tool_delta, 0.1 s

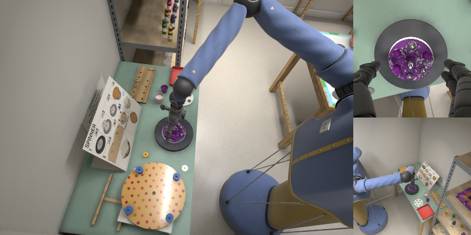R 50 1024 565, 0 100 0, 45 0 89, 141, tips 0 -83 176, 15 81 178, -15 81 178. Base. Camera 1114, 5 85 52, 100 -6 0

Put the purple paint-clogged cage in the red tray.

R499499501500500500501t500499500i500500500m500500500 B500500500
